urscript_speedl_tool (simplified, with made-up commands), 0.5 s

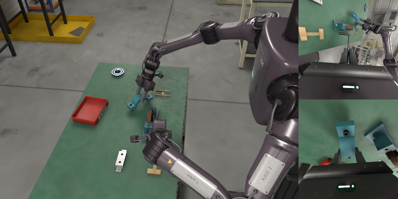R -92 1014 1181, -36 89 -27, 59 0 -81, 40. L 9 836 775, 4 58 81, 7 -81 58, 6. Base. Camera 1076, -3 66 75, 100 4 0

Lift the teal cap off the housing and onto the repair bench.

right: speedl(in_tool([0.018, -0.001, 0.040, 0.00, -0.01, 0.01]), a=5)
right: rq_move(116)
left: speedl(in_tool([-0.001, 0.000, -0.001, 0.00, 0.00, 0.00]), a=5)
left: rq_move(255)
set_base([0.000, 0.000, 0.000])
